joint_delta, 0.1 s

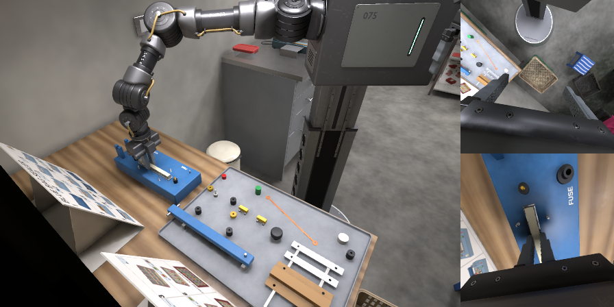R joints 68 94 -112 78 -48 10 22, 215 -739 76, -2 1 -100, -83 55 2, 13. L joints 136 20 -88 140 -64 41 -140, 295 112 466, 0 0 -100, 0 100 0, 110. Torso joints 890. Camera 922 -393 714, -77 -5 -64, -5 100 -2

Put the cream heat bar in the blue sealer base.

R496508494517525488508487 L500500500499500500499500
